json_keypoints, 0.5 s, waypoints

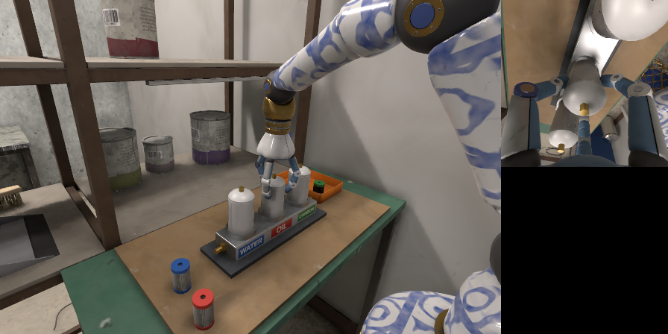R 530 -41 148, 0 0 -100, -99 17 0, 53, tips 0 -34 146, 30 17 146, -30 17 146. Base. Camera 151 445 460, 64 -67 -38, -72 -70 3
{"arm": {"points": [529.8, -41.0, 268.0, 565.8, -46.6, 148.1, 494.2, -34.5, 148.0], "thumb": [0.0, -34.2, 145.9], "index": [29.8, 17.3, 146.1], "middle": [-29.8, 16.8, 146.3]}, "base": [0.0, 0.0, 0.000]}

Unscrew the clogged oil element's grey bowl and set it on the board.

{"arm": {"points": [529.7, -40.1, 268.6, 555.4, -27.4, 148.6, 503.6, -52.2, 148.6], "thumb": [0.0, -4.4, 132.5], "index": [-5.9, -4.8, 124.8], "middle": [7.3, -2.7, 124.2]}}
